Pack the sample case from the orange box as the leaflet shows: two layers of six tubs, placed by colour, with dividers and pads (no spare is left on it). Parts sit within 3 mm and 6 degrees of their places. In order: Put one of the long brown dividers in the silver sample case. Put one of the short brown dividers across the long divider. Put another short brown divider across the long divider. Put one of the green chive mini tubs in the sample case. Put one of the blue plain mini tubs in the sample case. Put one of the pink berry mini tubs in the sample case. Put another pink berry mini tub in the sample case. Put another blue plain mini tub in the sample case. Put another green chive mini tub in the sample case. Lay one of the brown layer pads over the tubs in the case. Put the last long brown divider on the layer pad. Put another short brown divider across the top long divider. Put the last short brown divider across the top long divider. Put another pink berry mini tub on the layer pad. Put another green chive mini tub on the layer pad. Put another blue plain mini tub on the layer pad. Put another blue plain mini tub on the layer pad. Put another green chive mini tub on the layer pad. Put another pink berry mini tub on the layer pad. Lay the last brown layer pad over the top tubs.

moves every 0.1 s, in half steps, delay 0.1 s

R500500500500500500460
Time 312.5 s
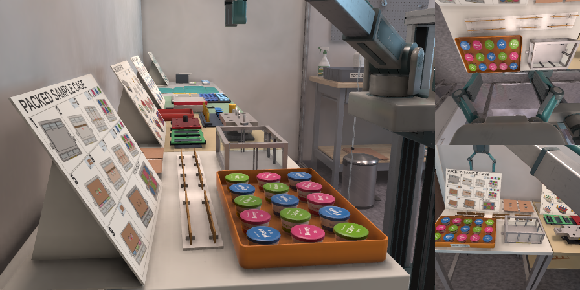C514 R510491457500600500490500599096e526443475

R498512496500492500460
R495532487500480500460
R486566474500460500500
R479600459500438500460
R473626450500420500460
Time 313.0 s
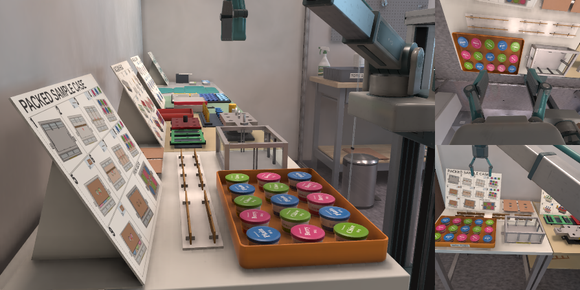C514 R509499454500600500473500596068e525448473

R470638444500412500460
R470640444500410500460
R470642444500410500500
R470642444500410500500
R470644444499410502500
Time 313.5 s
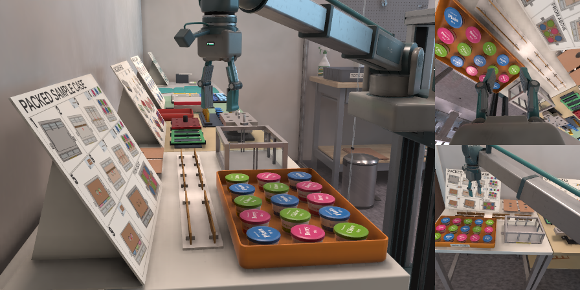C514 R502531442500600501417500556043e519475461

R473642448499412502500
R475640452500418500500
R480622462500434500500
R488592475498456499500
R495554489497476501500
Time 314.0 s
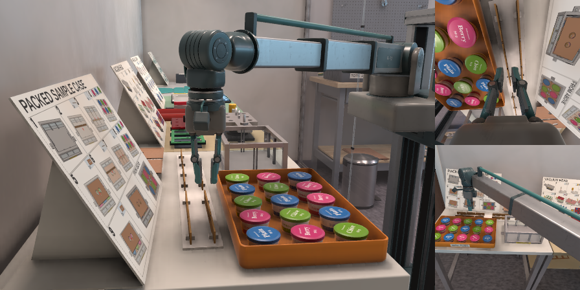C514 R496562431500600501400500497016e513504450

R499524497
hold
R500500500500500500500
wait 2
R504508505
R510522514500498500500
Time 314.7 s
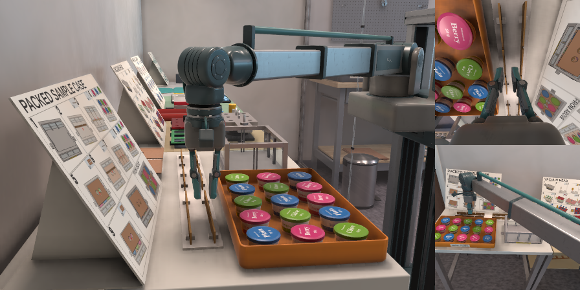C514 R496567430500600500400500490016e512510449

R510534517
R507538512
R502534504
R500524500
hold
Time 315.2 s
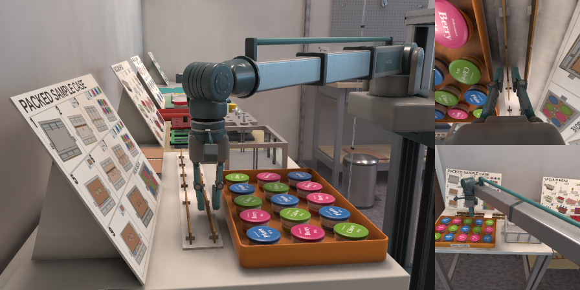C514 R497574432500600500401500490016e514516451

R500504500
R500502500500500500484
hold
hold
hold
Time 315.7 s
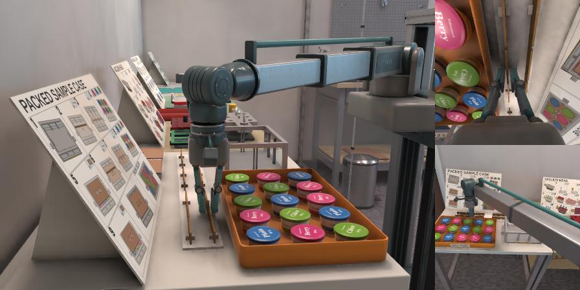C514 R497575432500600500401500490005e514518451

hold
hold
hold
hold
R500482500
R502460501
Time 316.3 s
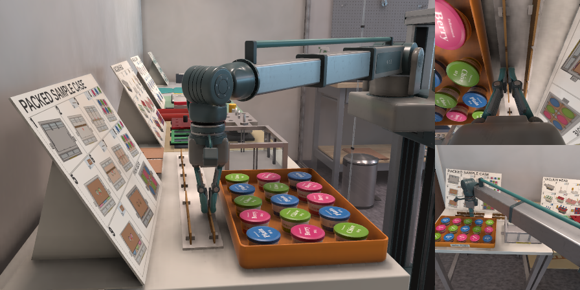C514 R497575432500600500401500490002e514518451

R504424512
R508400527
R516400562
R526416594
R534444622
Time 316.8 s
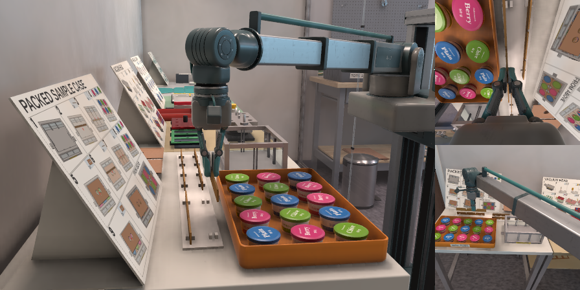C514 R499557439500600500401500490002e515503456

R536466633
R538484637
R538492637
R539496639
R539496639
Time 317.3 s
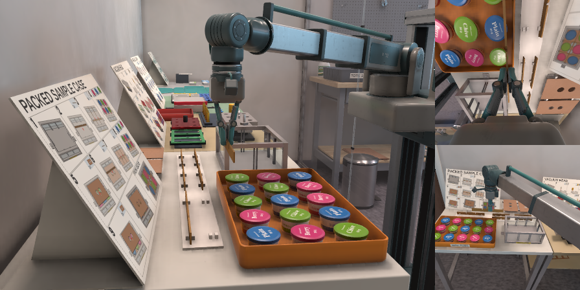C514 R508550470500600499401500490002e524496485

R539498639
R539498639
R537498638502502501500
R537496638
R538498634
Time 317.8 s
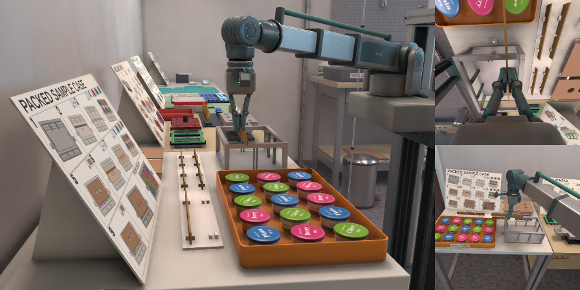C514 R516550502500600500400500490002e535496515

R535502627
R528508598
R518510566
R509508533
hold
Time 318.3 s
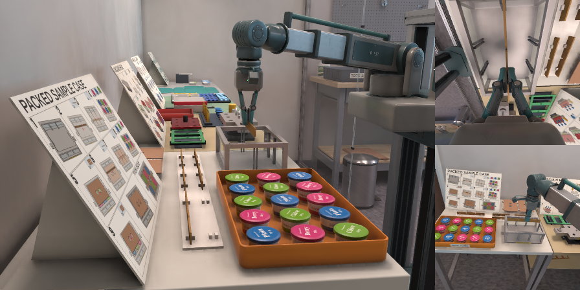C514 R523551526500600500400499490002e543497539

hold
hold
R499502497
R501506496
R501510496
R499514497
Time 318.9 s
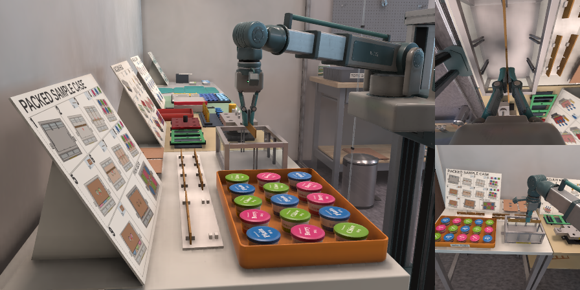C514 R523552526500600500400500490002e544497540

R498530499
R500548500
R500566500
R500576500
R500574500
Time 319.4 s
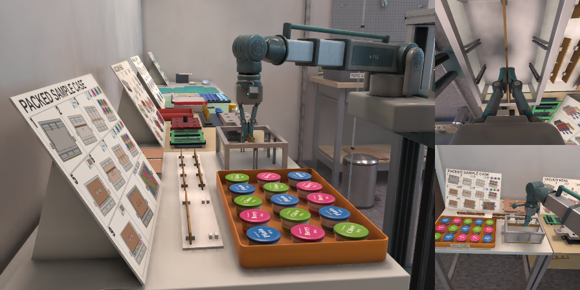C514 R523562526500600500400500490002e544504540

R500564500
R500544500500500500500
R500526500
R500510500
hold
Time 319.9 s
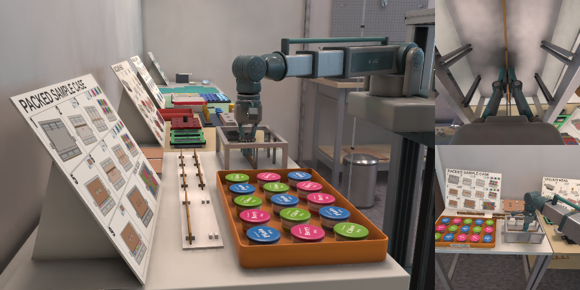C514 R523573526500600500400500490002e544515540

hold
R500500500500500500510
hold
hold
hold
hold
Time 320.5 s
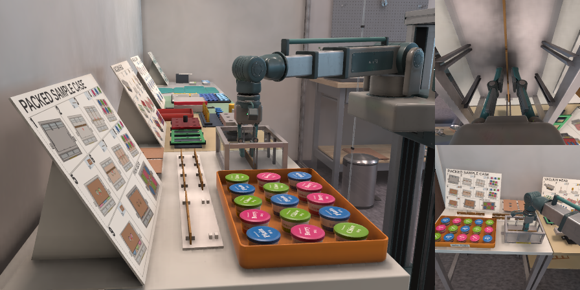C514 R523573526500600500400500490016e544516540

hold
R500484500
R500464500
R500430500
R494406501
R461404508
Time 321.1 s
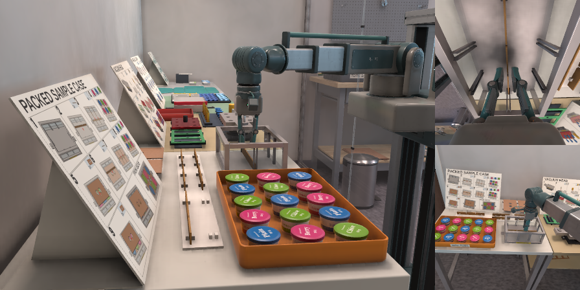C514 R523565526500600500400500490016e544510540

R423420513
R388444519
R375466521
R373498523
R382532522
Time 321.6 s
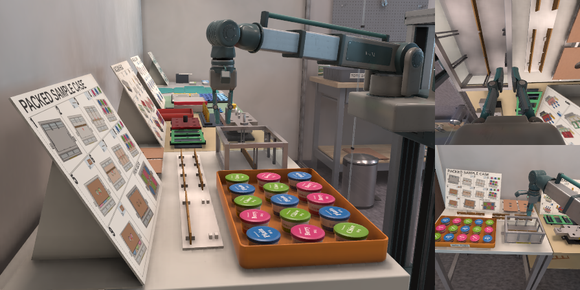C514 R503550529500600500400500490016e527496541

R409568516
R440592510
R472584505
R489562502
R497532501
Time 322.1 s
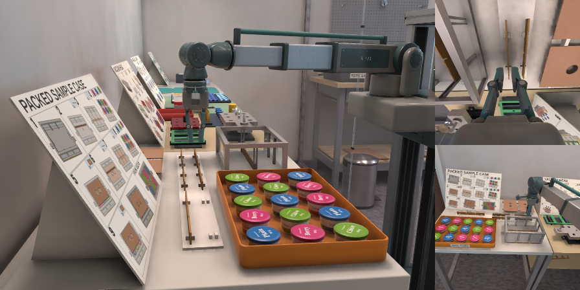C514 R486566532500600500400500490016e509508543

R500512500
hold
hold
R501522498500498500500
R501542496
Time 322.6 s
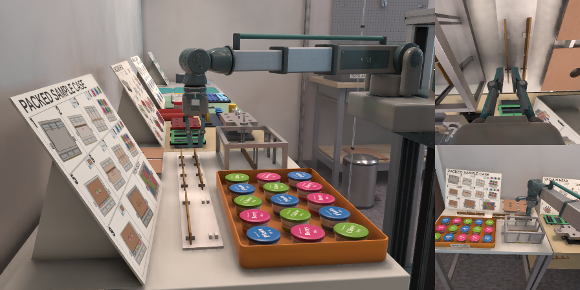C514 R486568532500600500400500490016e509512543

R501542496
R499526497
hold
hold
hold
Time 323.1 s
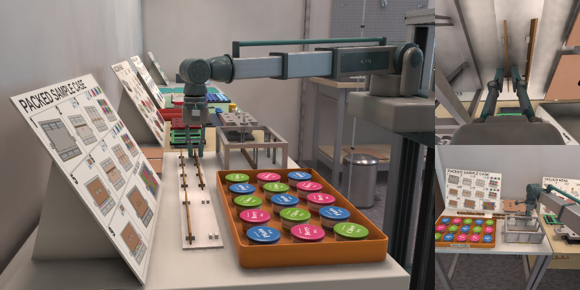C514 R486575531500600500401500489016e509517543

R500500500500500500484
hold
hold
hold
hold
hold
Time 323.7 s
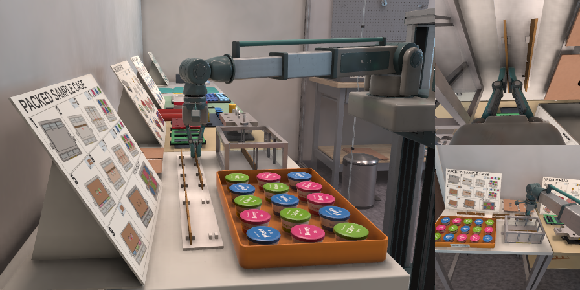C514 R486575531500600500401500489002e509517543

hold
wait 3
R500482500
R500460500
R504424501500510500500
R514396500500524500500
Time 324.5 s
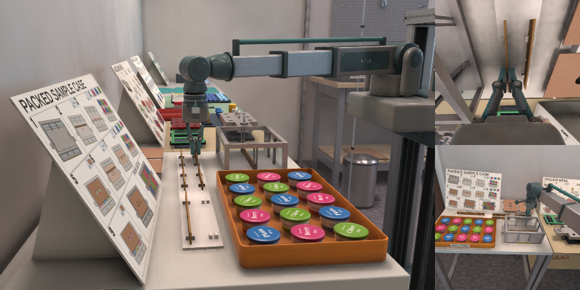C514 R486572531500600500401500489002e509515543

R534390499500546500500
R556402499500564500500
R572430498501578498500
R579454498501584498500
R580474499498586499500
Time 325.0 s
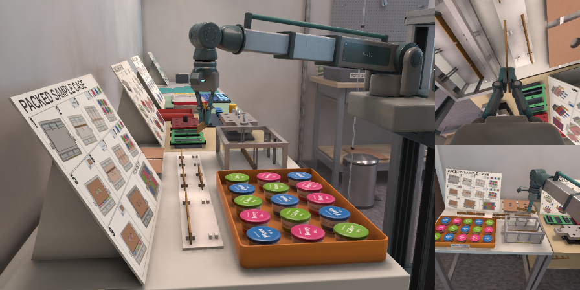C514 R495550531500600500404500527002e517496543

R582486500498588499500
R583494498500588500500
R583500498501588498500
R583506498500588500500
R580512499500584500500
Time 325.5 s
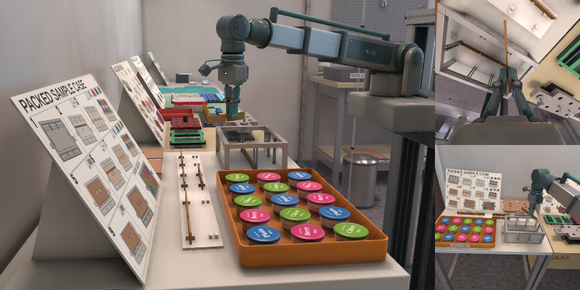C514 R514547531500600500443500582002e535493544

R564520498500568500500
R544524499498550499500
R523518498498528499500
R509510501
hold
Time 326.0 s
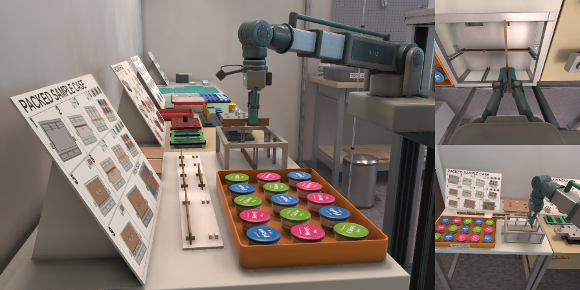C514 R527551531500600500489500599002e548497545

hold
hold
R500504500
R500512500
R500530500
R500548500
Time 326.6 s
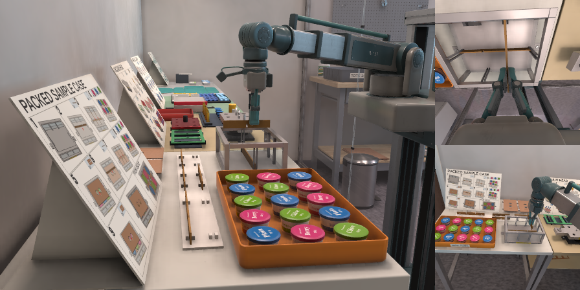C514 R528552531500600500490500600002e548498545

R500568500
R500580500
R500578500
R500566500
R500544500
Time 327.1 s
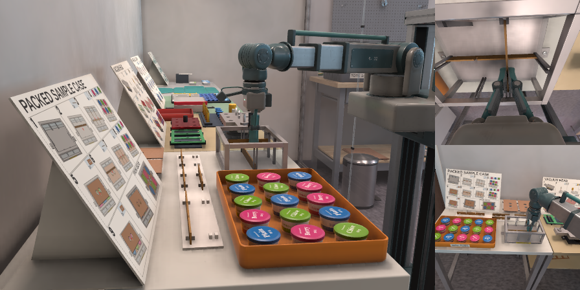C514 R528567531500600500490500599002e548510545

R500526500
R500512500
hold
hold
hold
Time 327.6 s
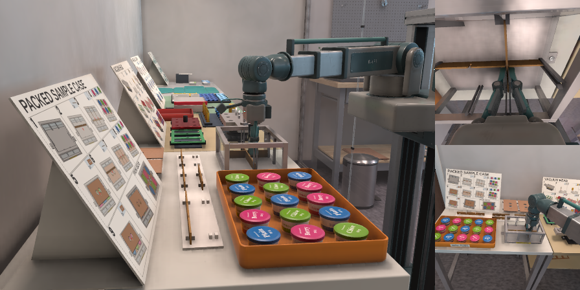C514 R528573531500600500490500599002e548516545

R500500500500500500510
hold
hold
hold
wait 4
R500480500
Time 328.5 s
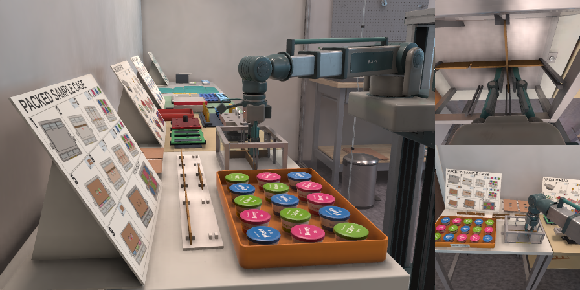C514 R528573531500600500490500599016e548516545

R500454500500498500500
R493414500500490500500
R483386500500478500500
R454384500500456500500
R428404500501434498500
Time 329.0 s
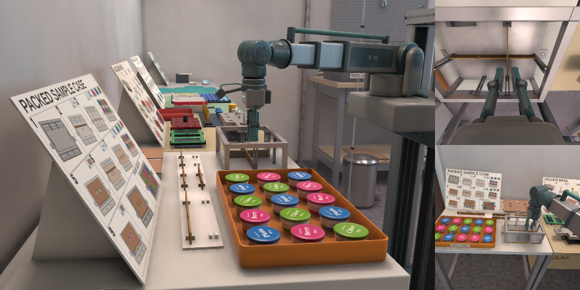C514 R526560531500600500484500599016e547505545

R403444500503416499500
R392478499500408500500
R387508499500406500500
R387526499500406500500
R389538500500406500500
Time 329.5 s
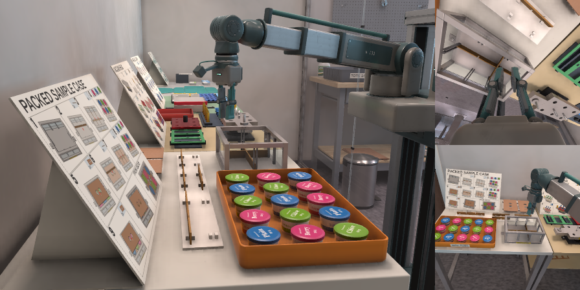C514 R506548531501600500429500571016e527494543

R392548499500406500500
R398564501499410502500
R408578501499416502500
R435576500499438502500
R464562500502464501500
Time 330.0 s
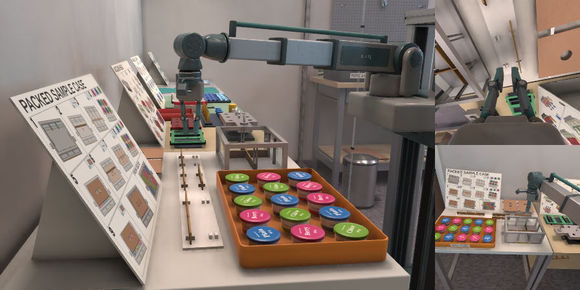C514 R481560530501600500400501506016e503505542

R488536499502484501500
hold
R500504500
hold
R500500500
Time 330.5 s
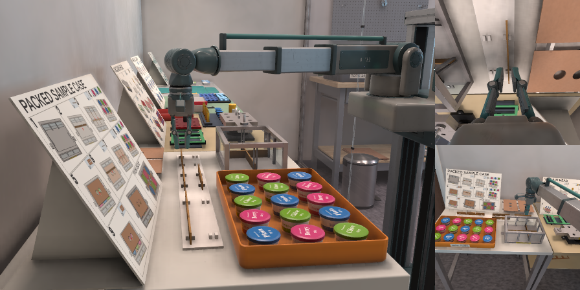C514 R477569530500600501401501489016e499512541

R500502500
R498520499
R497540498499500502500
R497540498
R498524499
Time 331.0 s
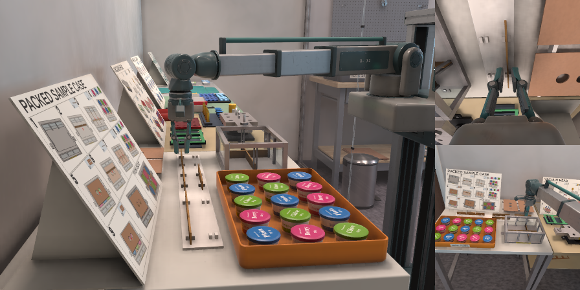C514 R476573530500600500401500489016e499515541

R500508500
hold
R500502500500500500484
R500500500
hold
hold
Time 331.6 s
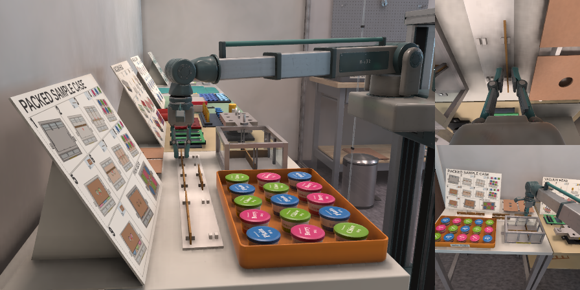C514 R476575530500600500401500489016e499518541

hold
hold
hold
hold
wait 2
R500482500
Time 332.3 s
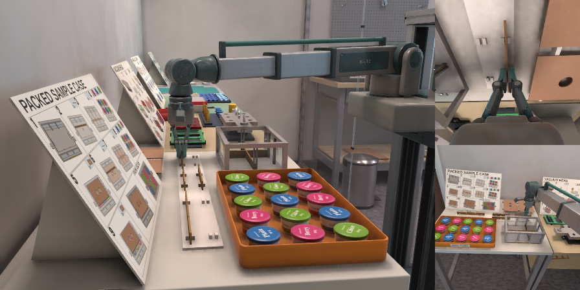C514 R476575530500600500401500489002e499517541

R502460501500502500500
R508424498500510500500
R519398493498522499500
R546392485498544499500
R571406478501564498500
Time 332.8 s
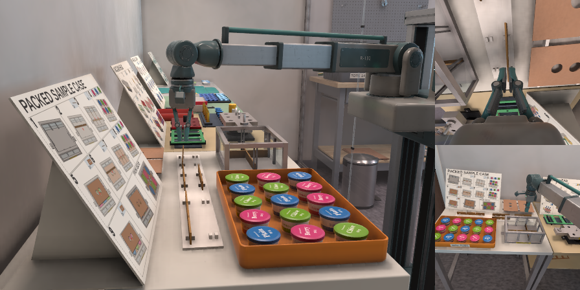C514 R479560529500600500400500498003e500507541

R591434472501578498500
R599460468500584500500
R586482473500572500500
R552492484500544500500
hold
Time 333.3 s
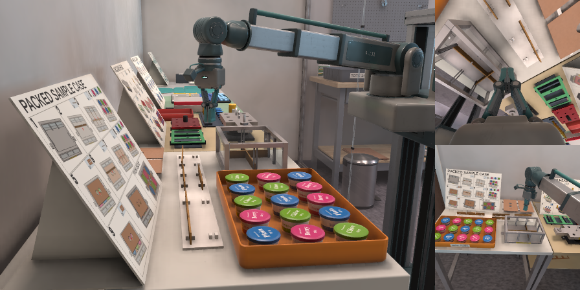C514 R498549523499600500415500553000e518495536

hold
hold
R485508504502488501518
R469518510503474499500
R440534517506452499500
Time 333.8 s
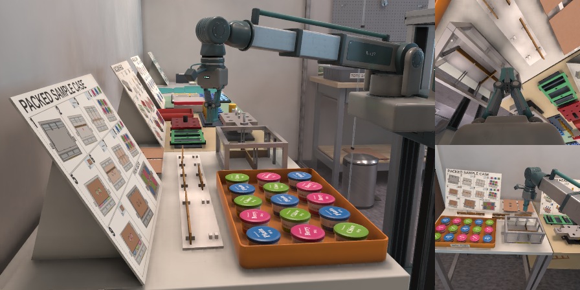C514 R498549524499600501415499553000e520495536

R419548523508434498500
R407564527509424497500
R414572524509426497500
R437566518507446497500
R466552511506468499500
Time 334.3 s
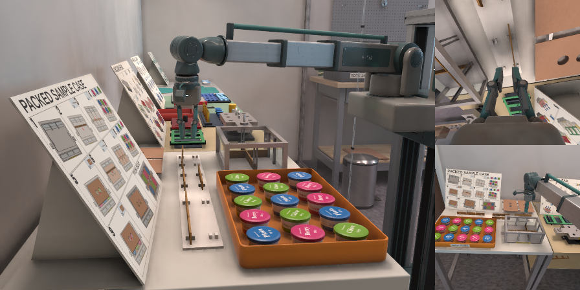C514 R480562529500600507400500504018e503505536

R488530504503486499500
hold
R500502500
hold
hold
R502506501497500501500
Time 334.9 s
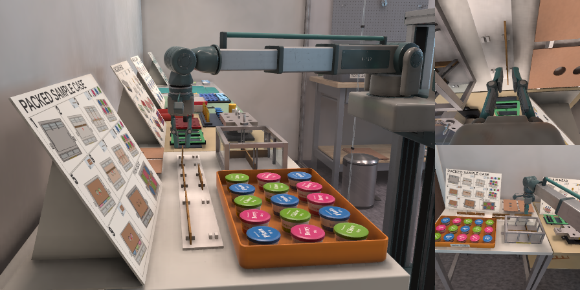C514 R477567530500600508400500494018e499511536

R502514501496500502500
R501524503
R501530503
R501528503
R500518500
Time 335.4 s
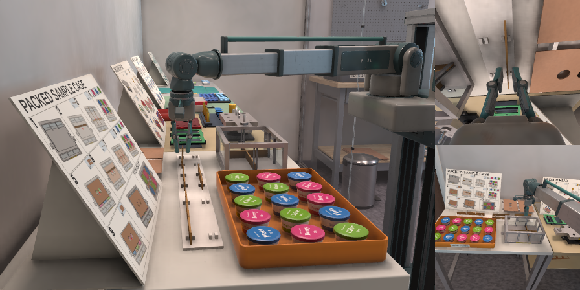C514 R477572530499600507400499494018e500514538

R500508500
hold
R500500500500500500482
hold
hold
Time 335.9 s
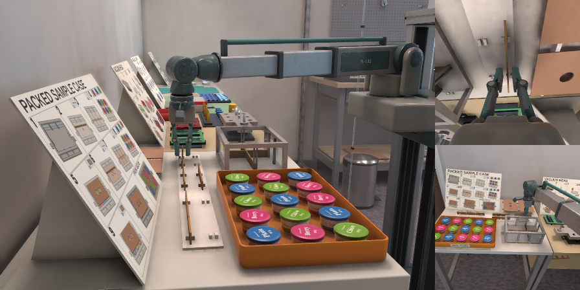C514 R477573530499600507400499494015e500516538

hold
hold
hold
hold
hold
R501484498
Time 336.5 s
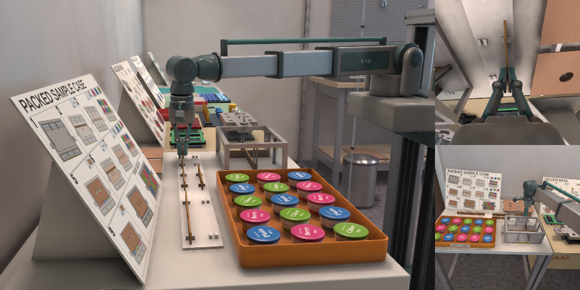C514 R477573530499600507400499494002e500516538

R502464497500502500500
R510430492500510500500
R522406488499520502500
R549408480499544502500
R577426475496564502500
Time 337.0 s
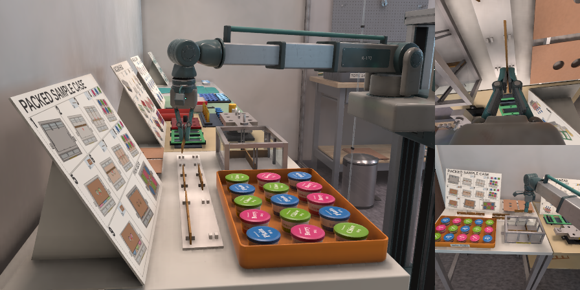C514 R480560528499600506400499503002e502506537

R595450470496580502500
R599466471496584502500
R601476469496586502500
R602482470496586502500
R602486470496586502500
